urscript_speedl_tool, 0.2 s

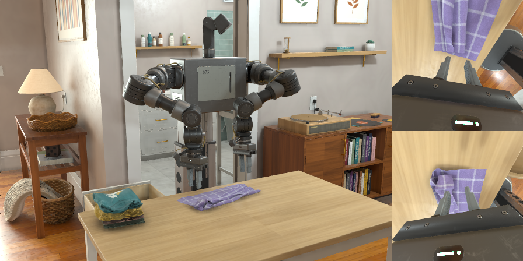R -13 560 1594, 2 100 -3, -75 3 66, 34. L 215 560 1781, 5 99 -13, -56 14 82, 34. Base. Camera 1445, 0 21 98, 100 1 0

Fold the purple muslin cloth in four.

speedl(in_tool([0.019, 0.172, 0.023, 0.12, 0.04, 0.61]), a=5) # right
rq_move(177) # right
speedl(in_tool([0.002, 0.110, 0.014, -0.18, -0.04, 0.02]), a=5) # left
rq_move(177) # left
set_base([0.000, 0.000, 0.00])
